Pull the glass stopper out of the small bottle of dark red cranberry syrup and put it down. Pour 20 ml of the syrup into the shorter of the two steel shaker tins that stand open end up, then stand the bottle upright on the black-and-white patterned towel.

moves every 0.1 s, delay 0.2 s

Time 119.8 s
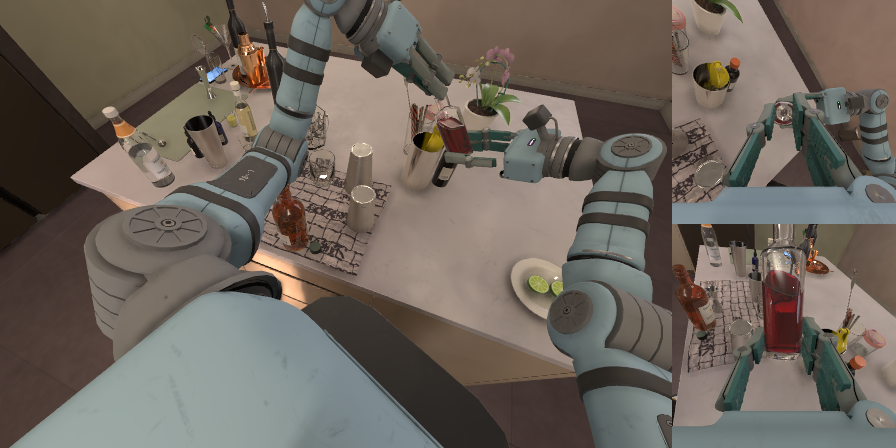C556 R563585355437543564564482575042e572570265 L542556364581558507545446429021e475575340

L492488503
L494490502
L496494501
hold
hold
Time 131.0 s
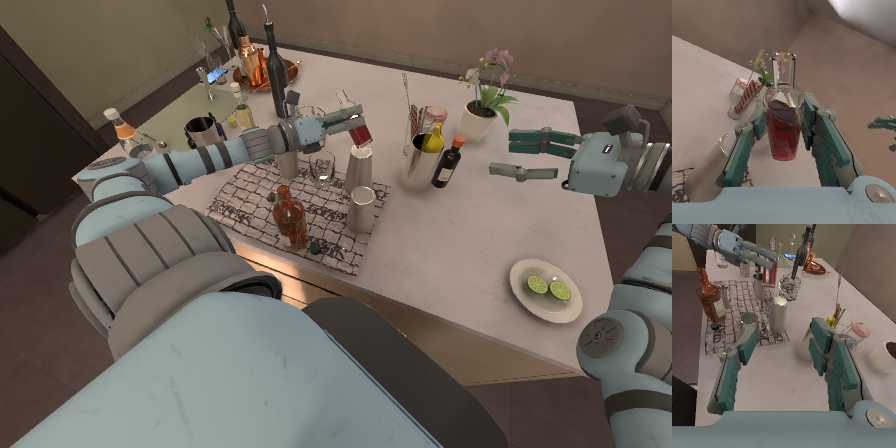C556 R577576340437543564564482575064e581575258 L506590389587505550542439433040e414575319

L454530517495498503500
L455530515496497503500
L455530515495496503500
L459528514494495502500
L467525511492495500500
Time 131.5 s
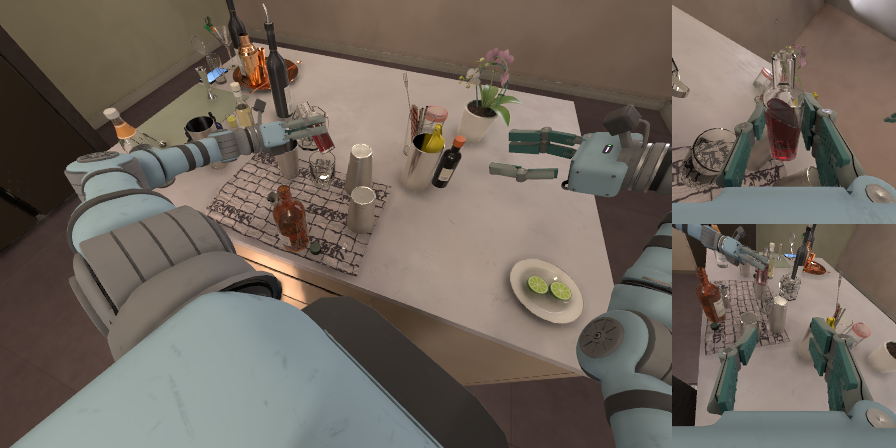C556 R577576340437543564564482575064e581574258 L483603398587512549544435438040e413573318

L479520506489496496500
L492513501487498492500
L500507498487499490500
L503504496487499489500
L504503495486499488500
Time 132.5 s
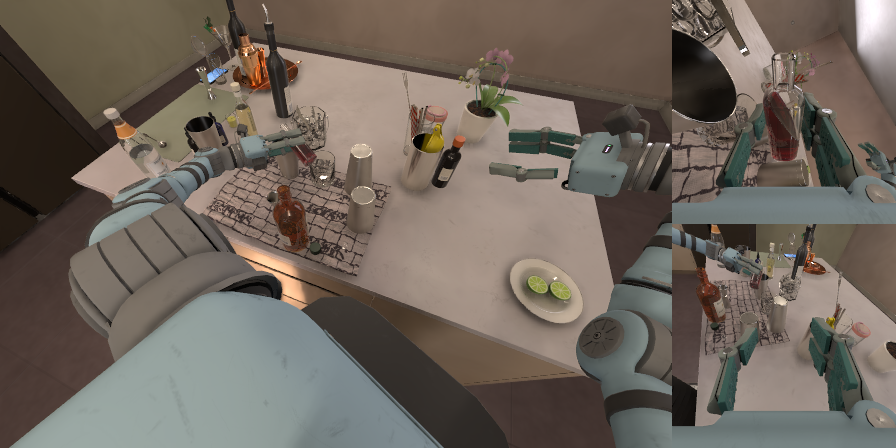C556 R577576340437543564564482575064e581574258 L470617400587510548526408472040e421587318

L502501498494500494500
L501500499496500496500
L500499499497500498500
L500499499
hold
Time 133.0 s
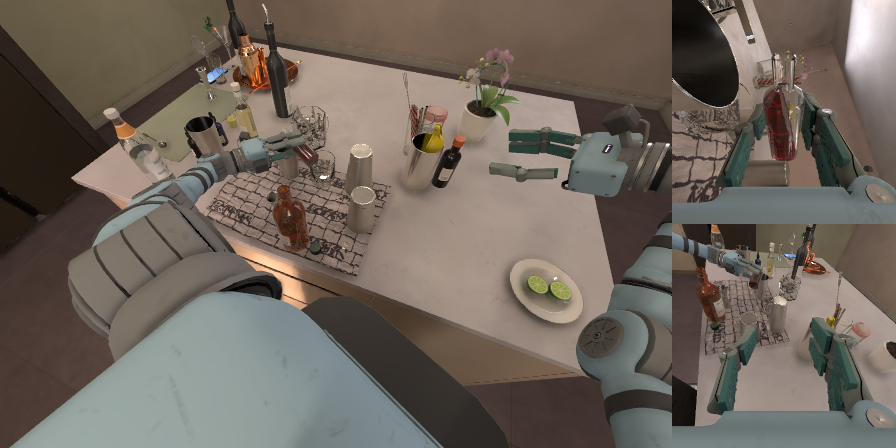C556 R577576340437543564564482575064e581574258 L471618400588505547514402485040e424589318

hold
L500499500500500499500
hold
hold
hold
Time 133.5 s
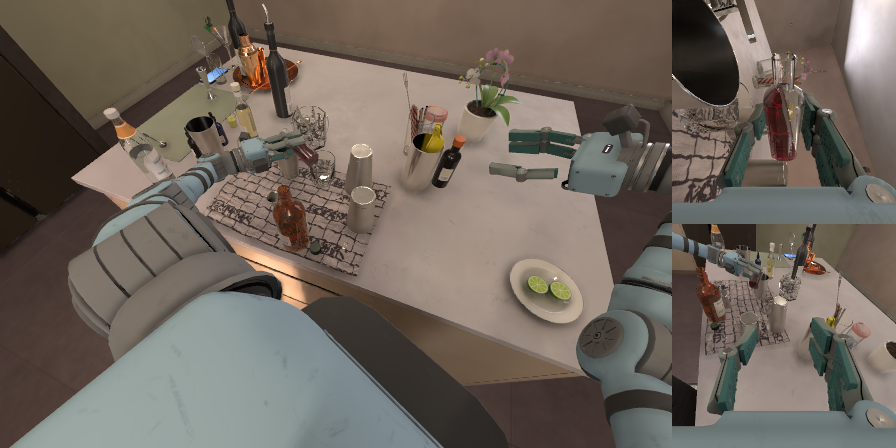C556 R577576340437543564564482575064e581574258 L471618400588505547513402486040e424589318

hold
hold
hold
hold
hold
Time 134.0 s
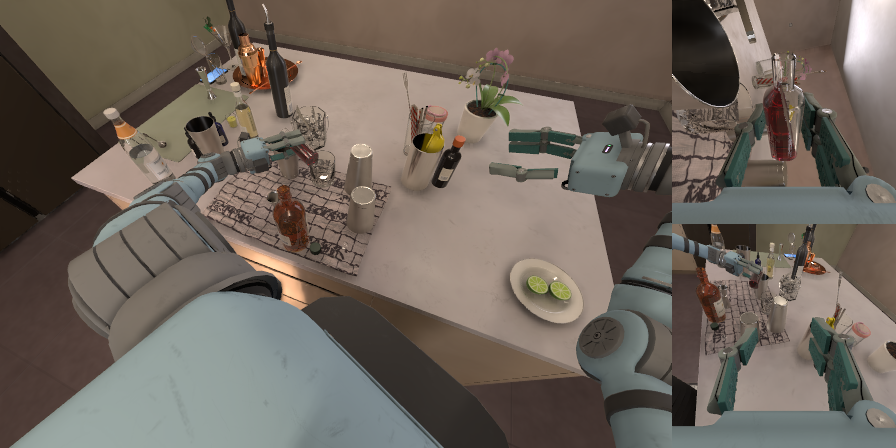C556 R577576340437543564564482575064e581574258 L471618400588505547512402486040e425590318

hold
L500500499499500499500
L501500499498500498500
L501500499497500497500
L501500499497500497500
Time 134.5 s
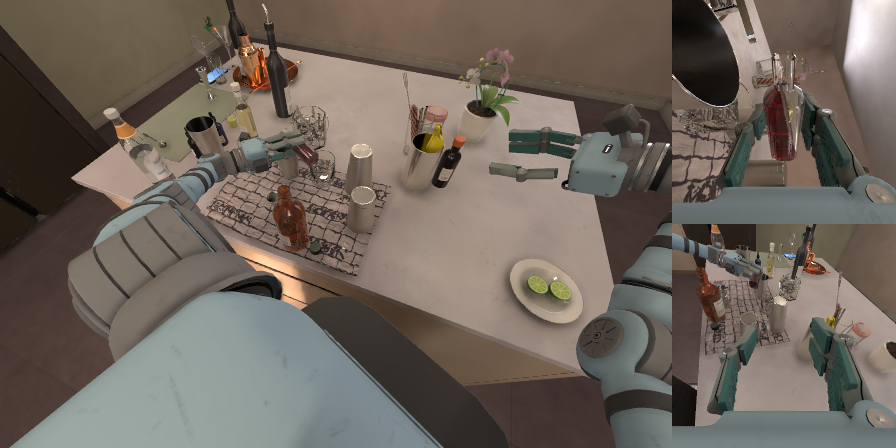C556 R577576340437543564564482575064e581574258 L471618400588505547512402487040e425590318

L501500499496500497500
L501500499496500496500
L501500499496500496500
L501500499496500496500
L501500499496500497500
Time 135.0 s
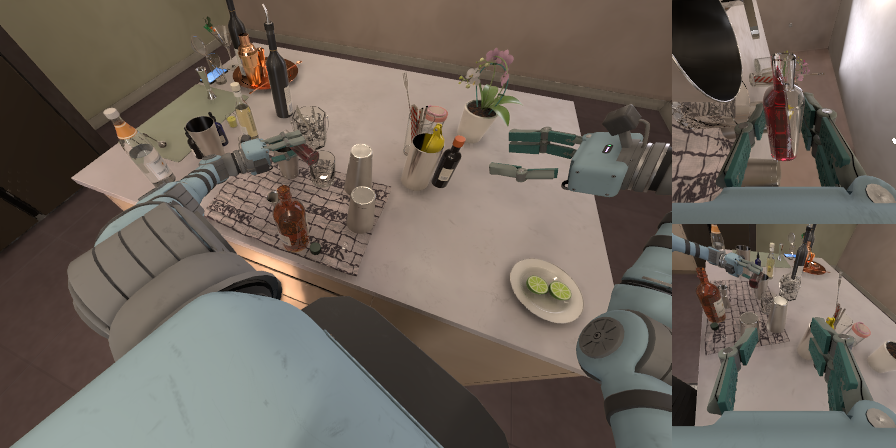C556 R577576340437543564564482575064e581574258 L471618399588502547506400493040e426591319

hold
L501499499499500499500
L500499499
hold
hold
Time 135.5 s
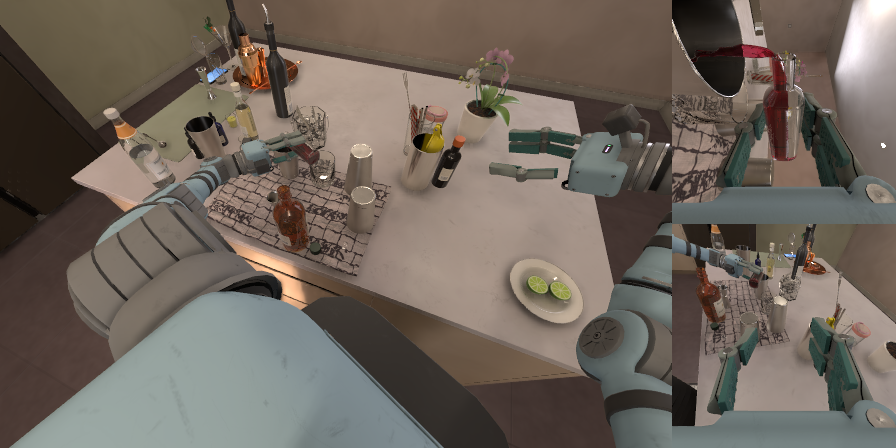C556 R577576340437543564564482575064e581574258 L472619399588501547502400498040e427591319

hold
hold
hold
hold
hold
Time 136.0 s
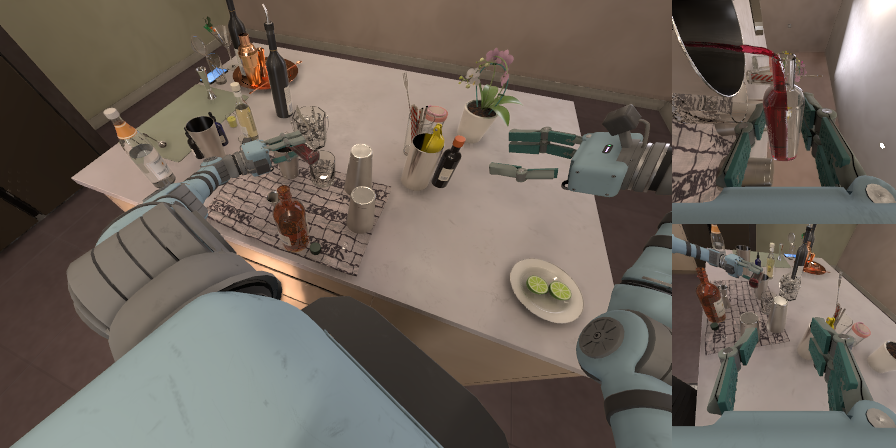C556 R577576340437543564564482575064e581574258 L472619399588501547502400498040e427591319

hold
hold
hold
hold
hold
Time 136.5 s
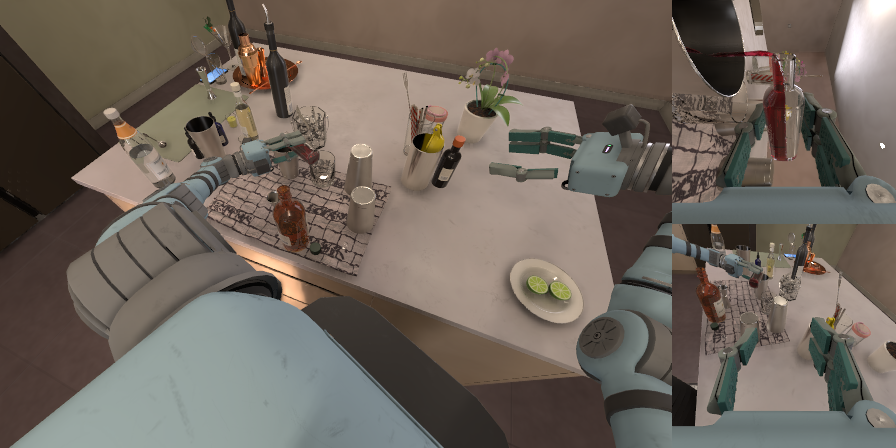C556 R577576340437543564564482575064e581574258 L472619399588501547502400498040e427591319

hold
hold
hold
hold
hold
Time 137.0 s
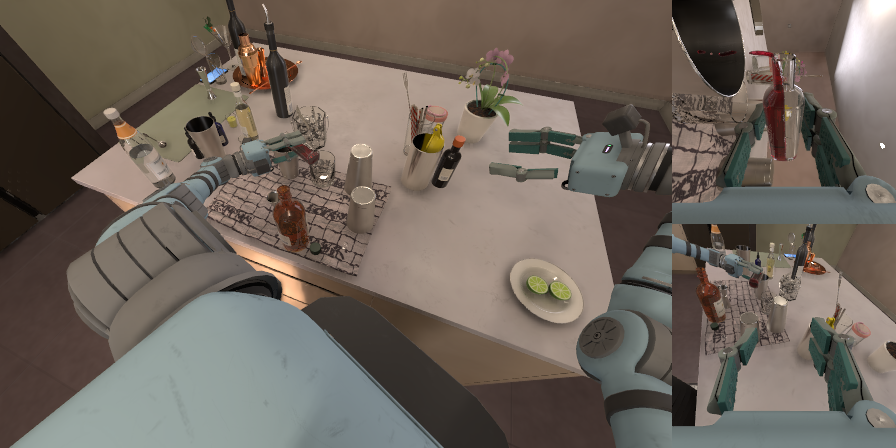C556 R577576340437543564564482575064e581574258 L472619399588501547502400498040e427591319

hold
hold
hold
hold
L500499500502500501500
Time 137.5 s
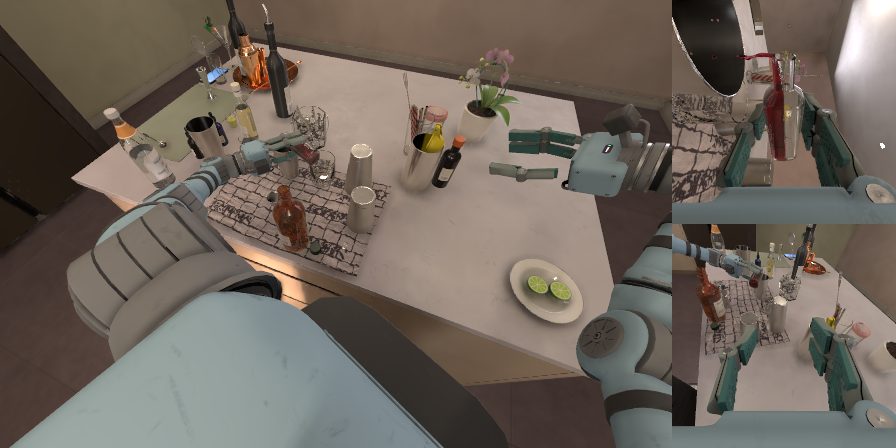C556 R577576340437543564564482575064e581574258 L472619399588501547502400498040e427591319

L500498500504500503500
L499498501507500506500
L499497501510500509500
L498496501512500511500
L498496500513500512500
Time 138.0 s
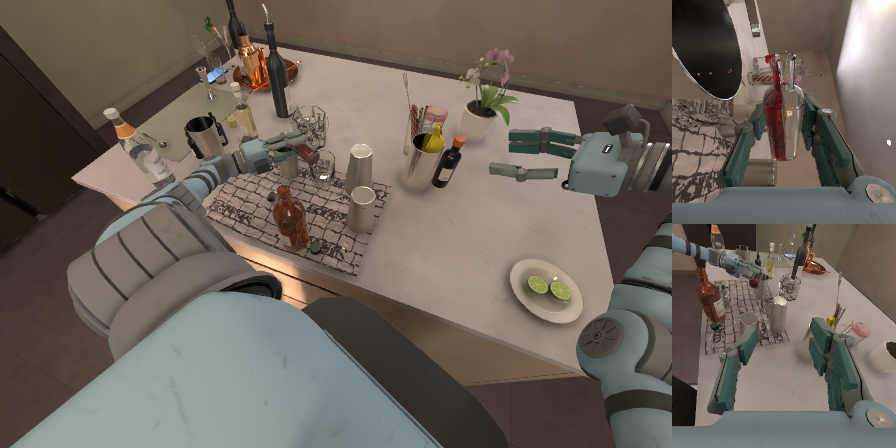C556 R577576340437543564564482575064e581574258 L472618400588502547506400493040e426591319

L497496500514500512500
L496496500514500512500
L491496498515501512500
L485495495515502512500
L478495491515503511500
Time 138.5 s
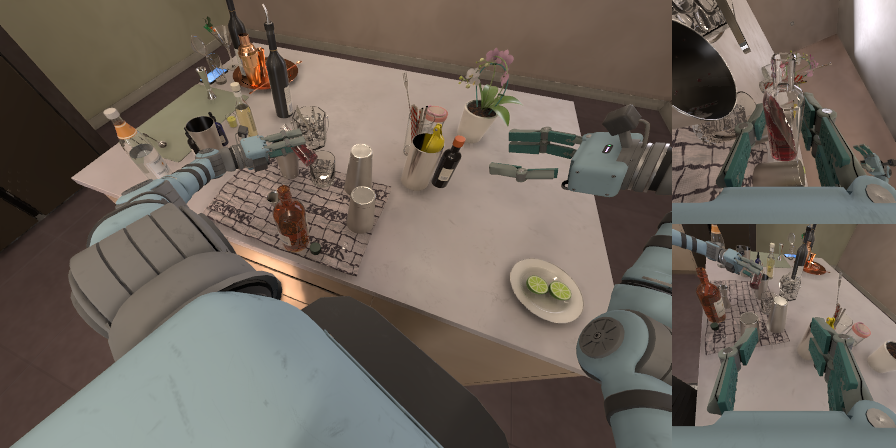C556 R577576340437543564564482575064e581574258 L470617400587511549529410468040e419585317

L475496489516503511500
L474498489516503511500
L475500489516503511500
L476504489516502512500
L478508491516501512500
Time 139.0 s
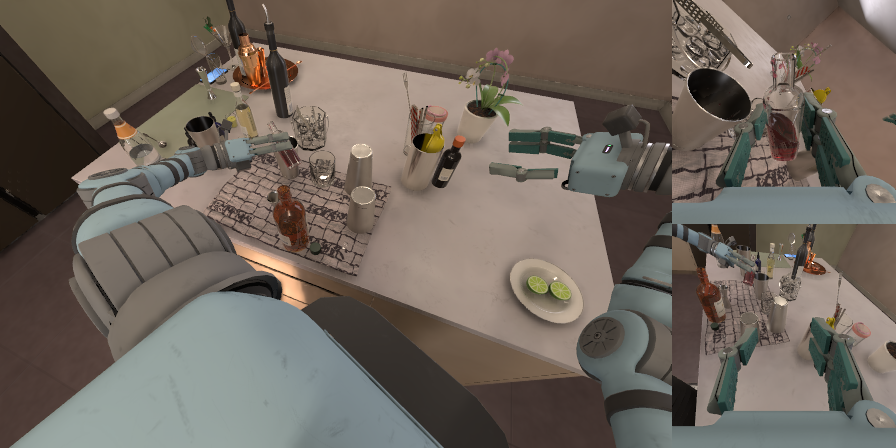C556 R577576340437543564564482575064e581574258 L460616396586516549543428446040e413578315

L480512492515500512500
L482515493515500512500
L485518494514499512500
L487519495514499512500
L488520495513499512500
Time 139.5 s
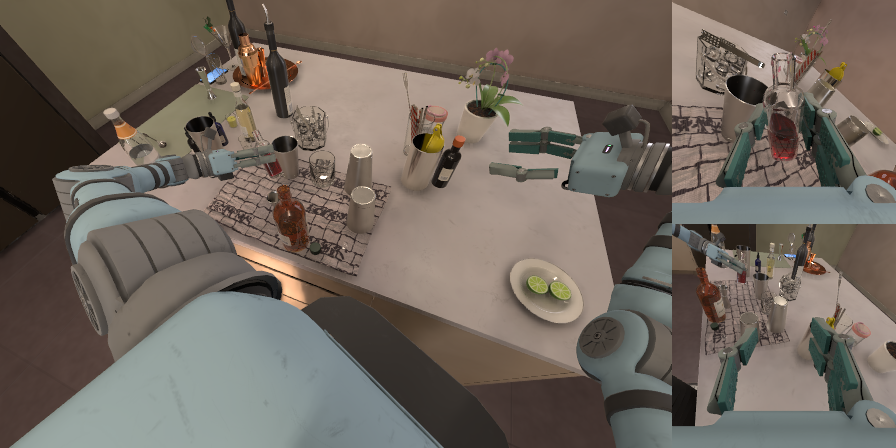C556 R577576340437543564564482575064e581574258 L448620392583520552555456429040e409575313

L489520495513499512500
L490521495512499512500
L490520496511499511500
L492521497509499509500
L494520498506500505500
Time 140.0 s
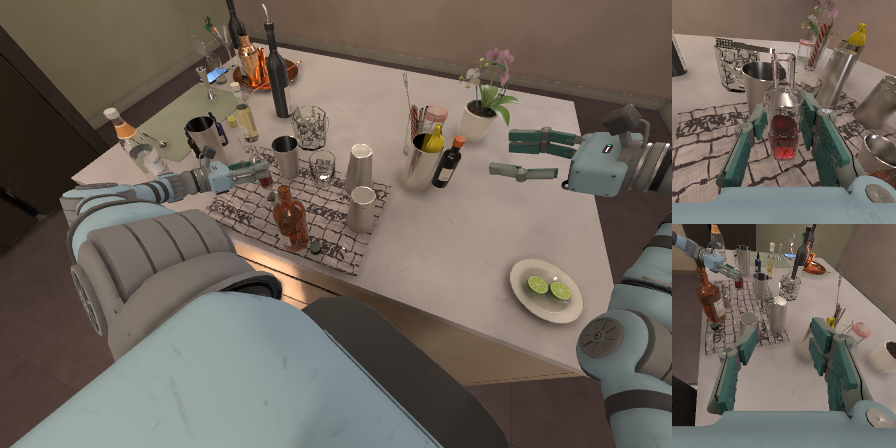C556 R577576340437543564564482575064e581574258 L442631390577524559563487423040e410580309

L497518498503500503500
L500515499500500501500
L502511499
hold
L500501499
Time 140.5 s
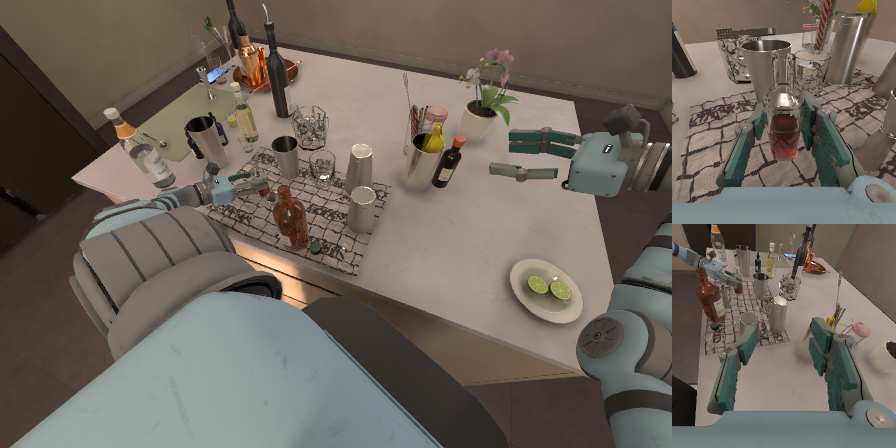C556 R577576340437543564564482575064e581574258 L440641388575525562564500423040e416590309

hold
hold
hold
L499494501
L499488501
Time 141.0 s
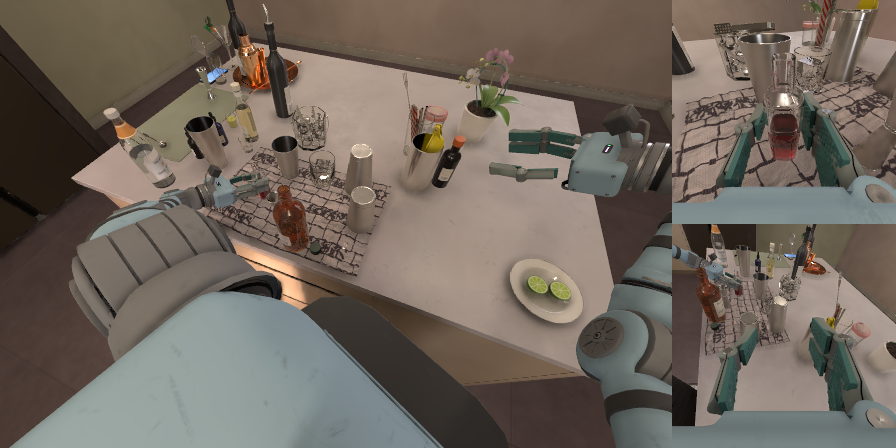C556 R577576340437543564564482575064e581574258 L440642388575525562564500423040e418591309

L502481501499500499500
L506477499497500496500
L512477498493500492500
L517479498490500489500
L519482498488501487500
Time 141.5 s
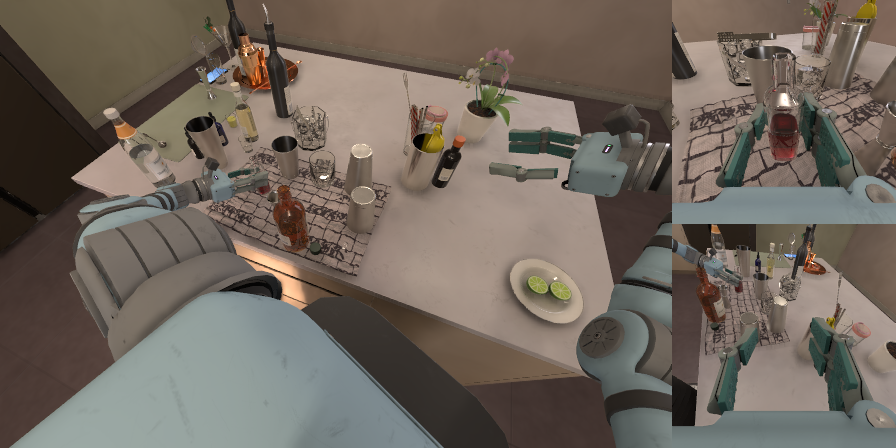C556 R577576340437543564564482575064e581574258 L441636389575526561564497423040e411584308

L519483498486501486500
L517485497486502486500
L517485497486502487500
L517486498486502487500
L518486499486502488500
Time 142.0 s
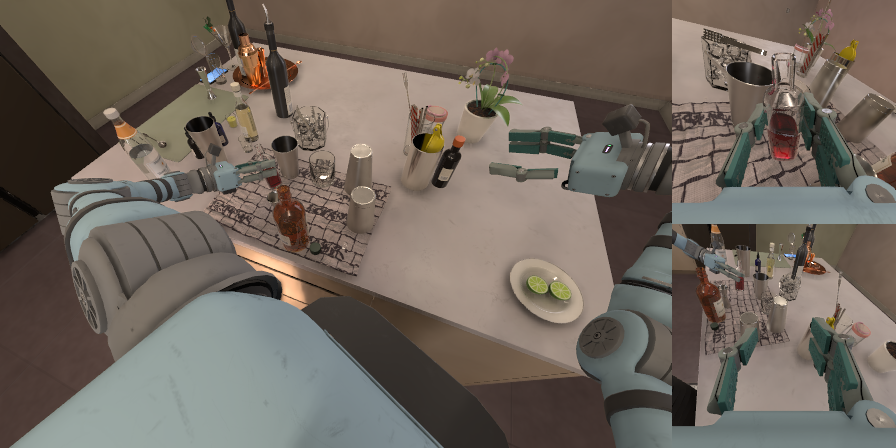C556 R577576340437543564564482575064e581574258 L450627388581522555559466427040e408577310

L519487502485501488500
L520488505485501488500
L521489509485500488500
L520491514485499489500
L519492518484497489500
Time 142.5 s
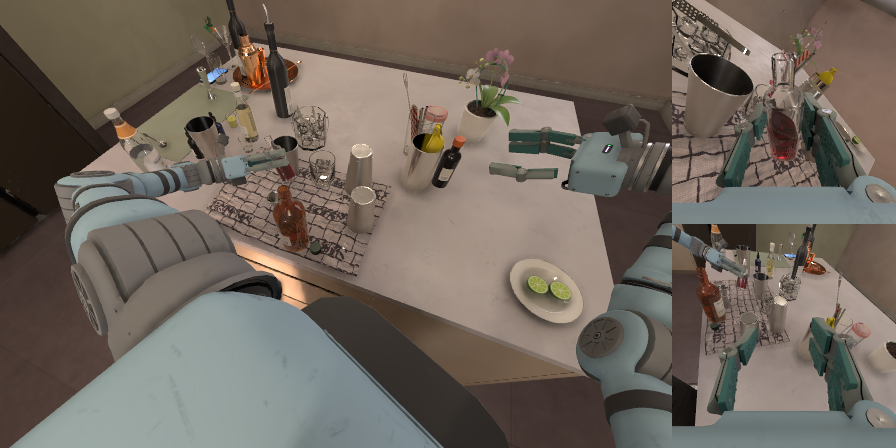C556 R577576340437543564564482575064e581574258 L460620389587516547545434440040e411578313

L517494521484496489500
L515496520484495489500
L512498515485496489500
L508500508485497488500
L505502502486499488500
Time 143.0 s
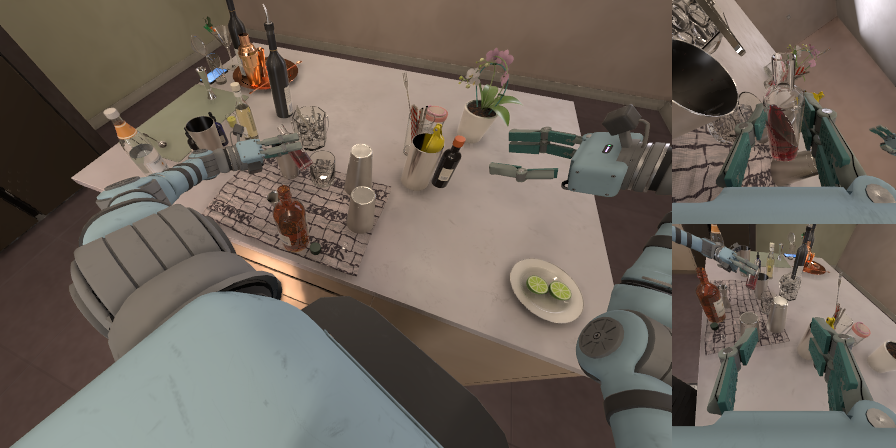C556 R577576340437543564564482575064e581574258 L469617398587512547533414461040e418584316

L503502499487499489500
L502502498489500490500
L501501498491500492500
L501501499492500493500
L501500499494500495500
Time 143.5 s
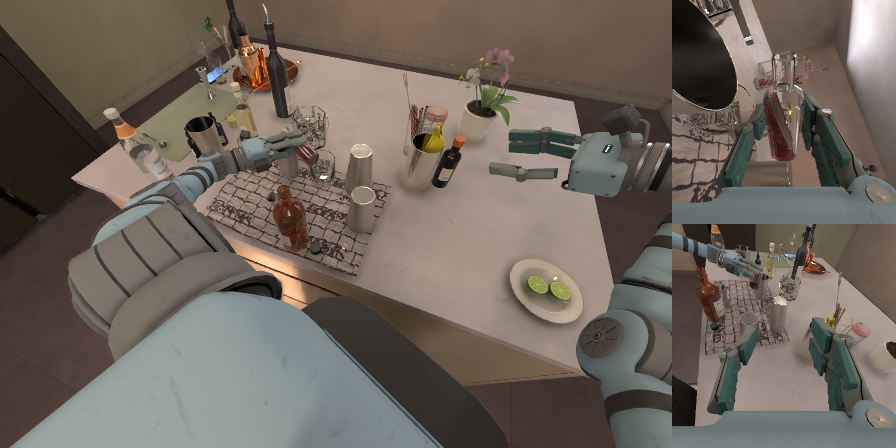C556 R577576340437543564564482575064e581574258 L471618400588505547515402484040e424589318

L501500499497500497500
L500500499499500499500
hold
hold
hold
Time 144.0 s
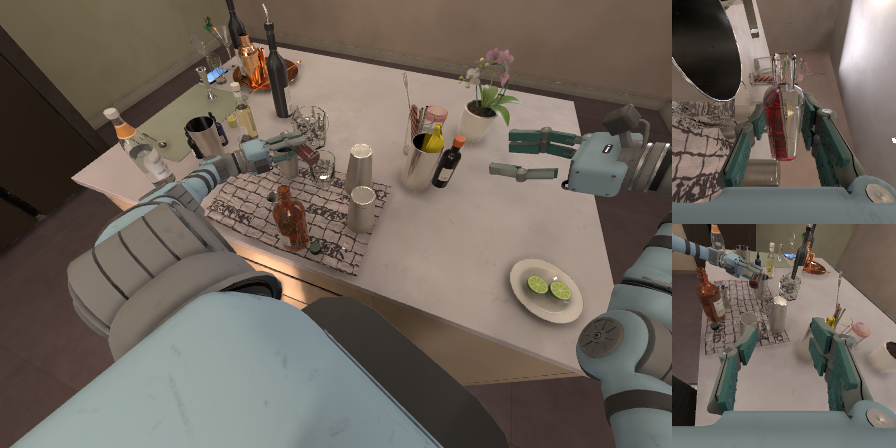C556 R577576340437543564564482575064e581574258 L472619399588503547507401492040e426591319

hold
hold
L500498499
hold
hold
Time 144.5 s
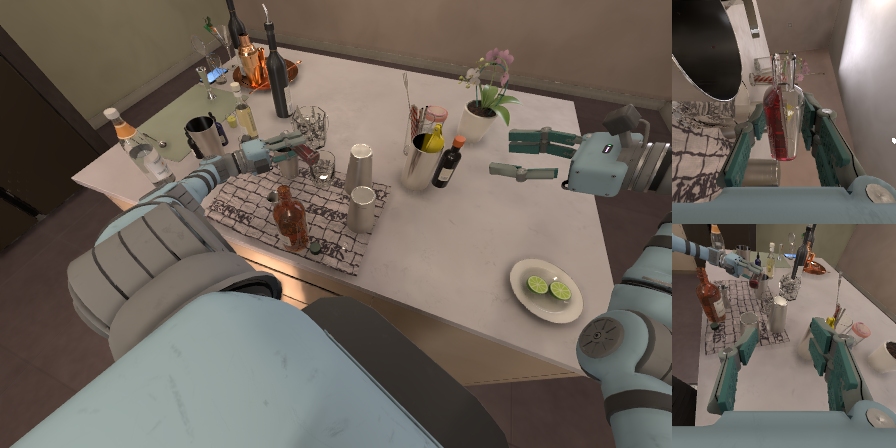C556 R577576340437543564564482575064e581574258 L472619399588503547507401492040e426591319

hold
hold
hold
hold
hold
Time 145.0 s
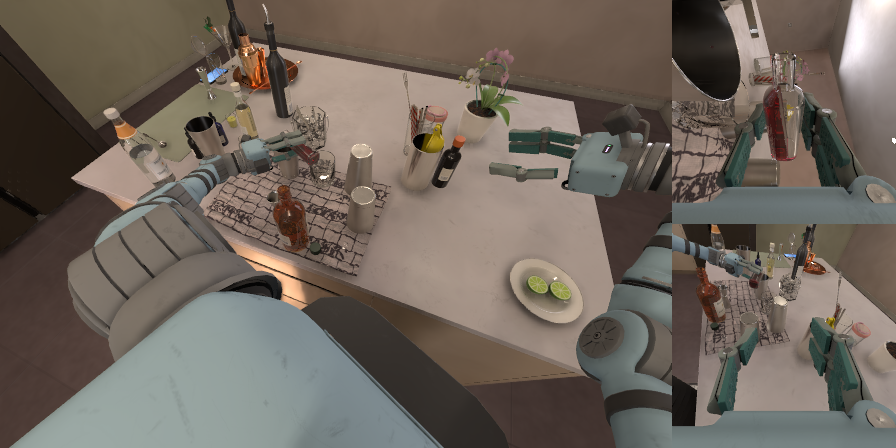C556 R577576340437543564564482575064e581574258 L472618399588503547507401492040e426590318

hold
hold
L500499499499500499500
L500500499498500498500
L500500499497500497500
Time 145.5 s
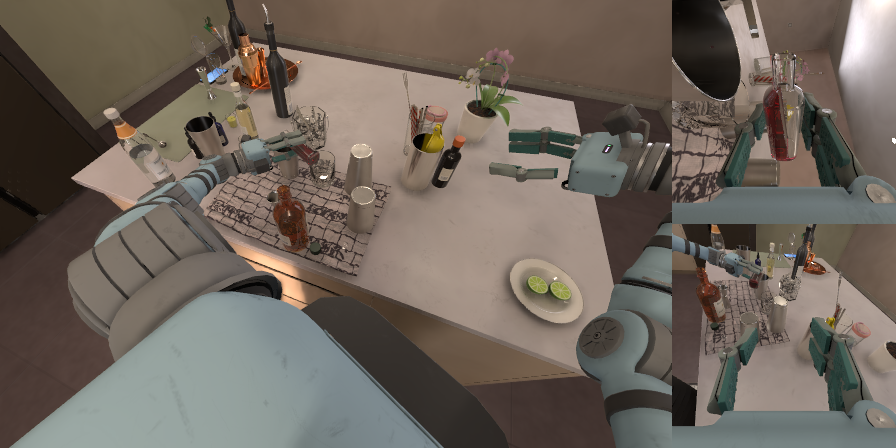C556 R577576340437543564564482575064e581574258 L472618399588503547507401492040e426590318

L500500500496500496500
L500499500497500497500
L500500499498500498500
L500500499
L500499499499500499500
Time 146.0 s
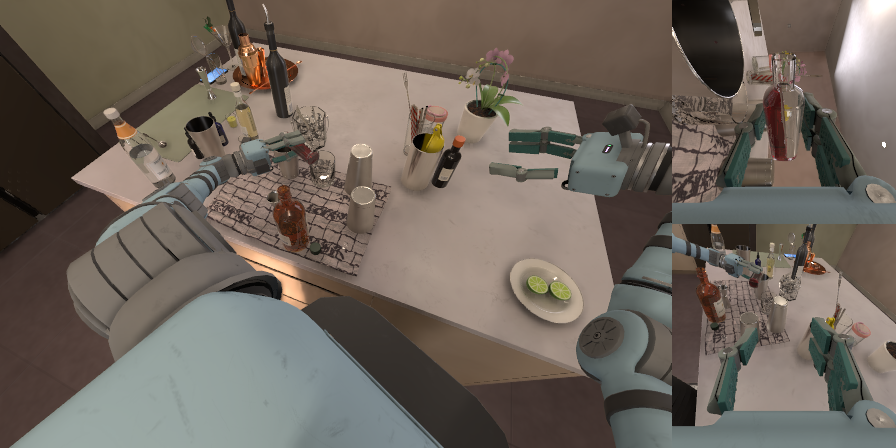C556 R577576340437543564564482575064e581574258 L472618399589501546502400497040e427591319

hold
hold
hold
hold
hold
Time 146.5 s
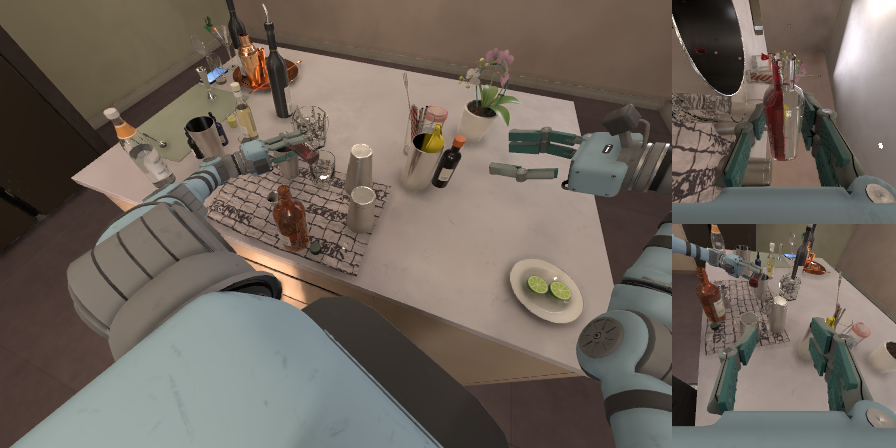C556 R577576340437543564564482575064e581574258 L471618399589500546501400499040e427591319

hold
L500499500502500502500
L499499500504500504500
L499498500507500507500
L499497501510500509500
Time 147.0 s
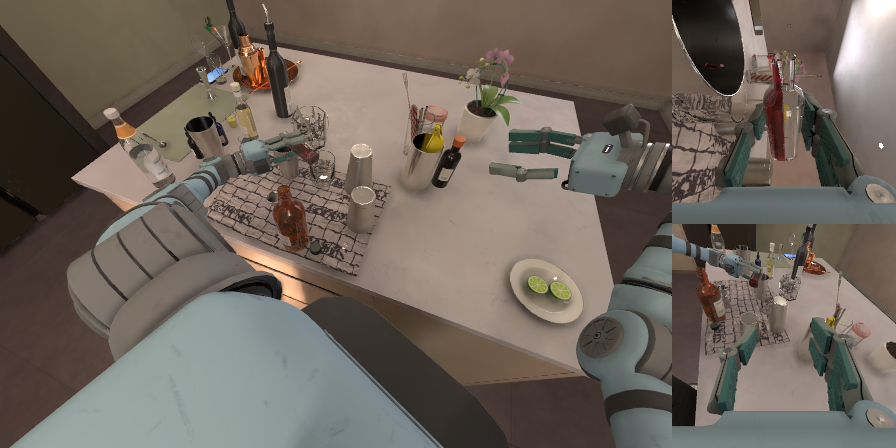C556 R577576340437543564564482575064e581574258 L471618399589501547502400498040e427591319

L499496501513500511500
L498496501514500512500
L497496500514500512500
L495496499514501511500
L491496495514501511500
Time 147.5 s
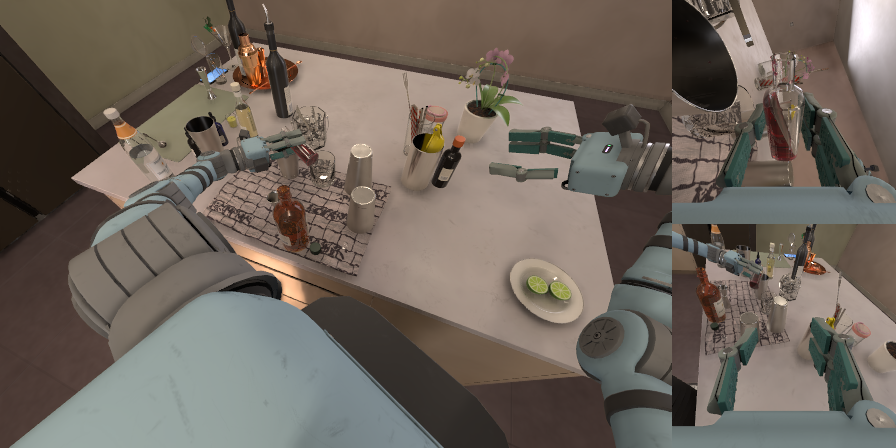C556 R577576340437543564564482575064e581574258 L471617400588508547519404479040e423588318

L486497491515502511500
L482498486515503511500
L479498483515504510500
L479500483515504510500
L479503485516504510500
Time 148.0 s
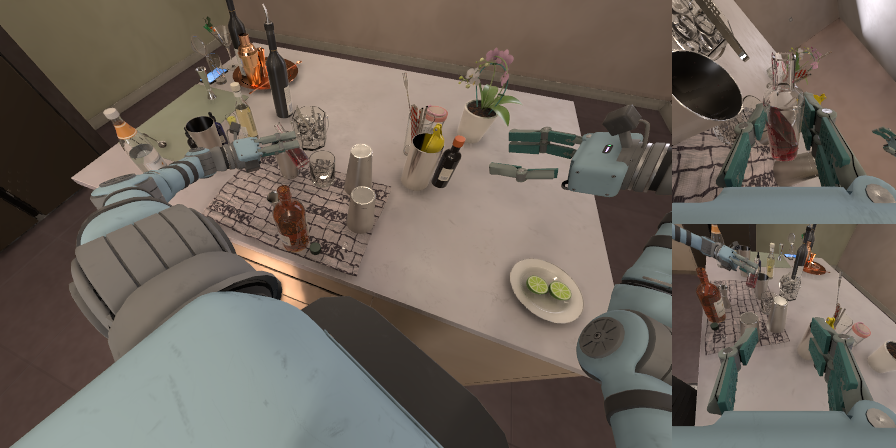C556 R577576340437543564564482575064e581574258 L465616397587514548538419455040e415581315

L480507488516503511500
L480510489516501512500
L481512492515500512500
L482513495514499512500
L483515497514499512500
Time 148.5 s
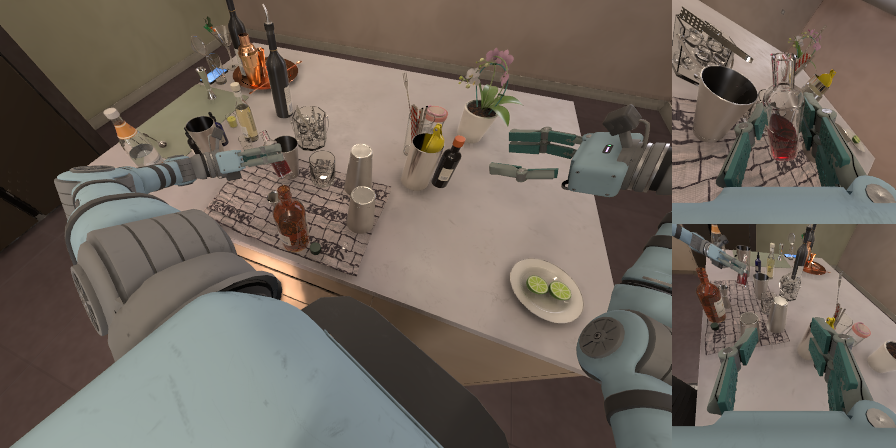C556 R577576340437543564564482575064e581574258 L454619390586518548549443434040e409574313

L485516499514498512500
L486517500514498512500
L486517500514498512500
L486518499513499512500
L487519499512499512500
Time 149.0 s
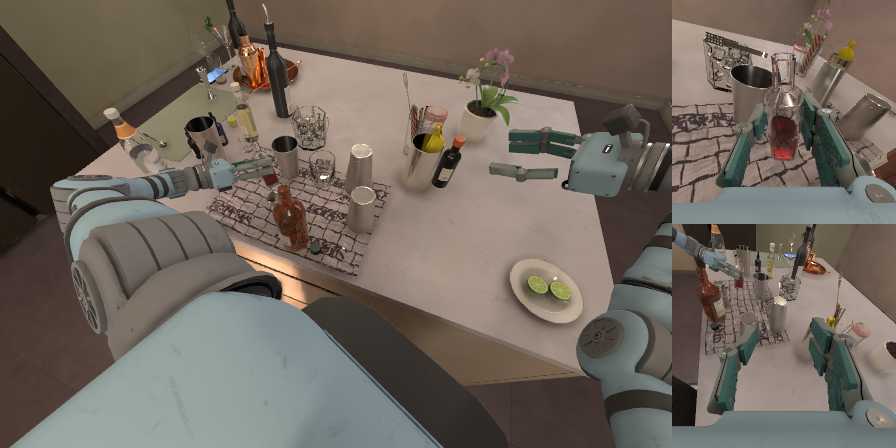C556 R577576340437543564564482575064e581574258 L446627389580523556560473425040e408577310

L489520500509499509500
L493521500506499506500
L497519499503499503500
L500516499
L501510499
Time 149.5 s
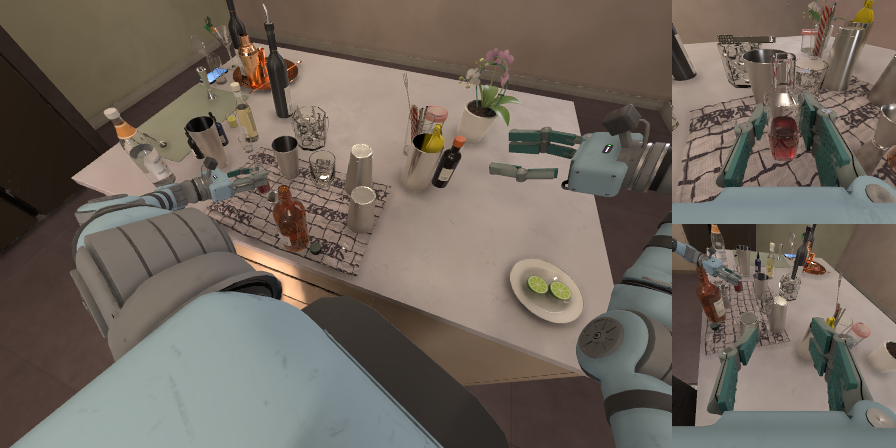C556 R577576340437543564564482575064e581574258 L440637389575525561564499423040e413586308

L501505500499500500500
hold
hold
hold
L500499499500500500521
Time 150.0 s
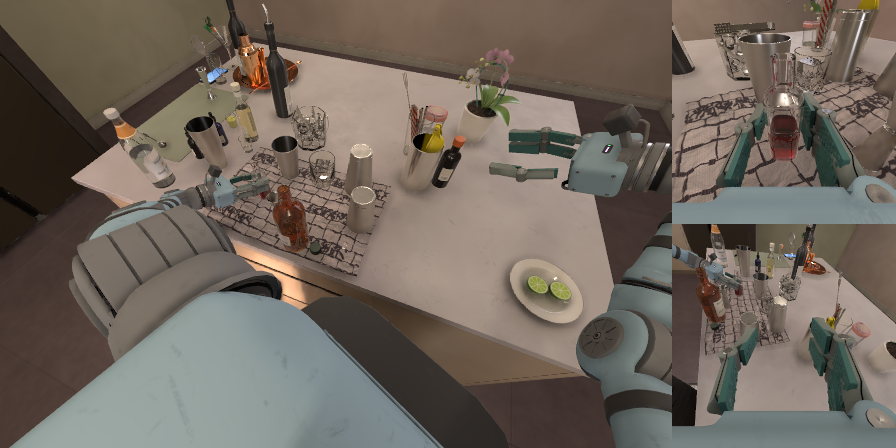C556 R577576340437543564564482575064e581574258 L440642388574526562564500423040e417591309

hold
hold
hold
L497498498
L493495494
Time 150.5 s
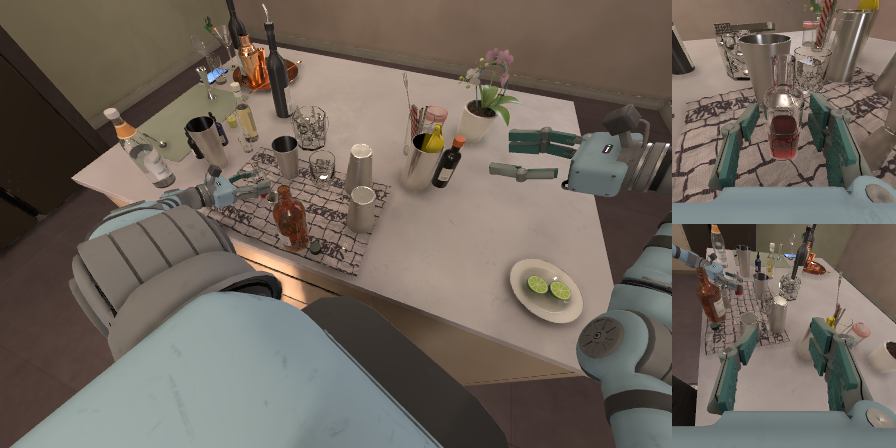C556 R577576340437543564564482575064e581574258 L440642388574526562564500423061e417591309

L485490488
L476484480
L471479475
L470477473
L473479476
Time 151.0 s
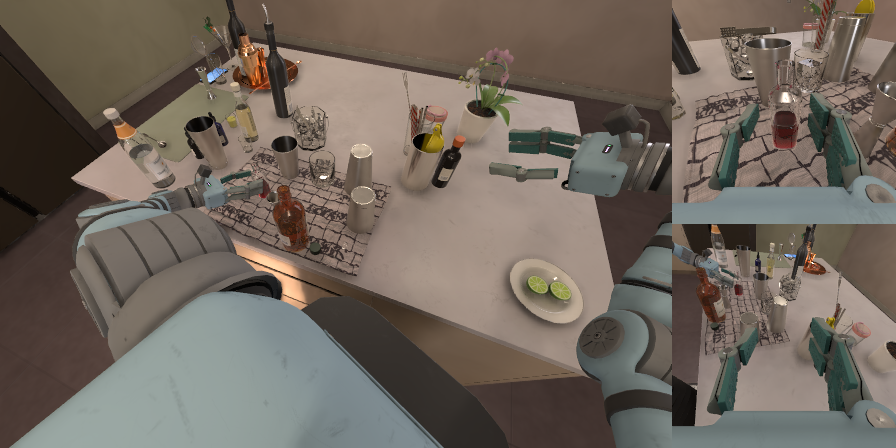C556 R577576340437543564564482575064e581574258 L434638384574526562564500423061e410585305

L482485484
L491491491
L497496496
L500499499501500500500
L500499500
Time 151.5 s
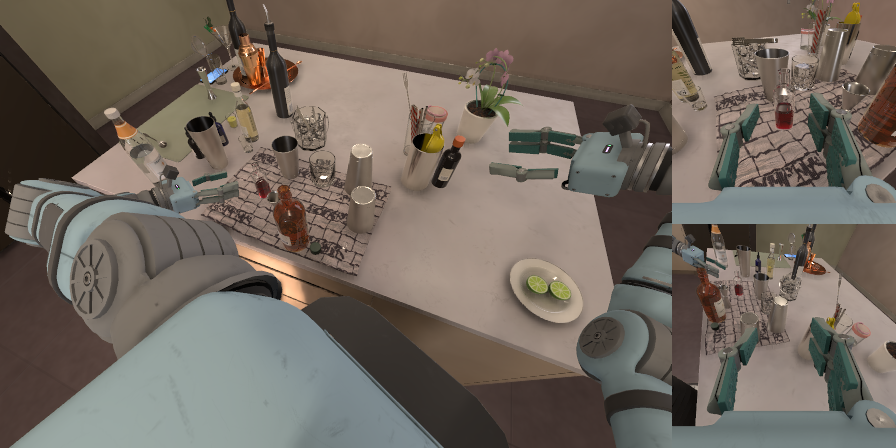C556 R577576340437543564564482575064e581574258 L423630374574526562564500423061e402571303

hold
L500499499
hold
hold
hold
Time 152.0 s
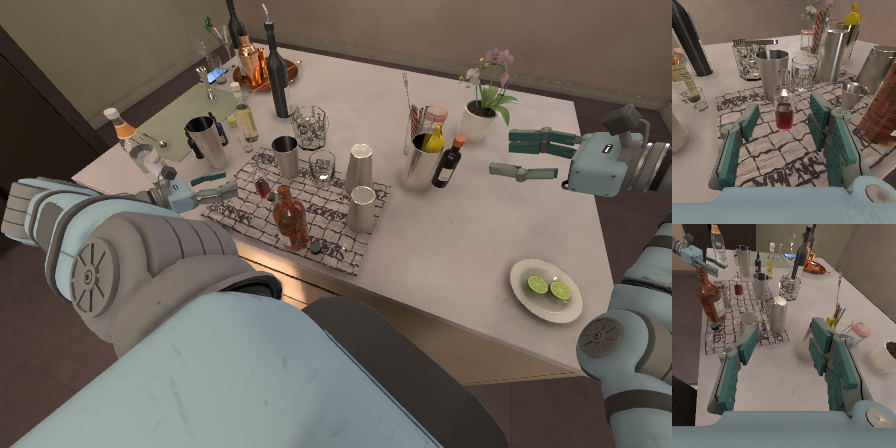C556 R577576340437543564564482575064e581574258 L422630374574526562564500423061e402571303

hold
hold
hold
hold
hold
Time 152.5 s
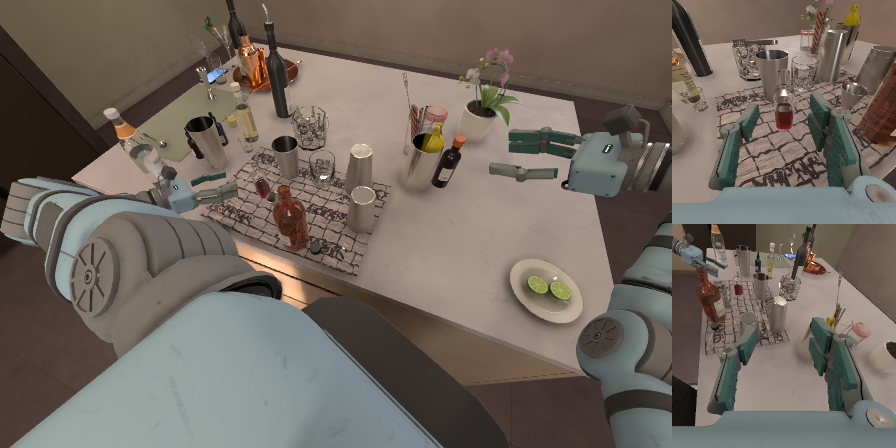C556 R577576340437543564564482575064e581574258 L422630374574526562564500423061e402571303

hold
hold
hold
hold
hold
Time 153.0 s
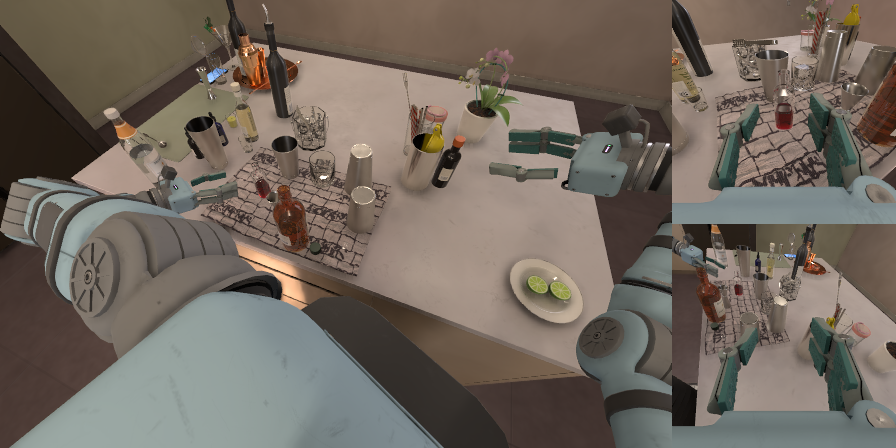C556 R577576340437543564564482575064e581574258 L422630374574526562564500423061e402571303

hold
hold
hold
hold
hold
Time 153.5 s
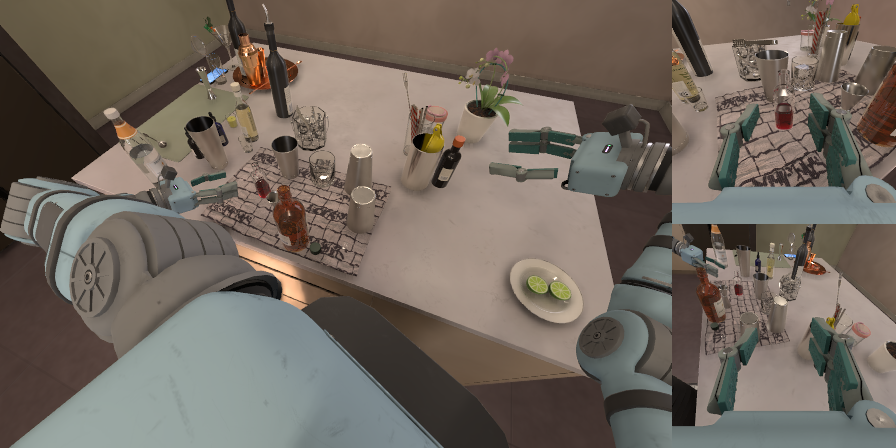C556 R577576340437543564564482575064e581574258 L422630374574526562564500423061e402571303

done
